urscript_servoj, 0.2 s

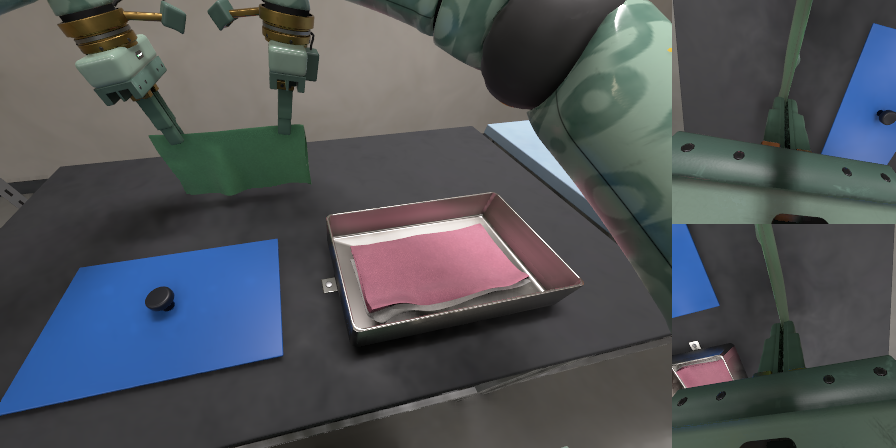R joints 128 2 -98 46 -99 112 -80, 645 -11 149, 0 18 -98, 100 -2 0, 2. L joints 125 24 -90 60 -114 122 -95, 650 166 148, 0 -16 -99, -100 3 0, 2. Torso joints 165. Base. Camera 228 -15 344, 66 -14 -74, -20 -98 0
servoj([2.2406, 0.0426, -1.7160, 0.8113, -1.7309, 1.9548, -1.4043]) # right
rq_move(250) # right
servoj([2.1831, 0.4235, -1.5783, 1.0526, -1.9876, 2.1242, -1.6525]) # left
rq_move(250) # left
set_torso([0.165])
set_base([0.000, 0.000, 0.0000])

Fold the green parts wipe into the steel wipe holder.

servoj([2.2398, 0.0397, -1.7181, 0.8047, -1.7314, 1.9567, -1.4089]) # right
rq_move(255) # right
servoj([2.1826, 0.4220, -1.5798, 1.0485, -1.9880, 2.1244, -1.6560]) # left
rq_move(255) # left
set_base([-0.004, -0.056, 0.0003])
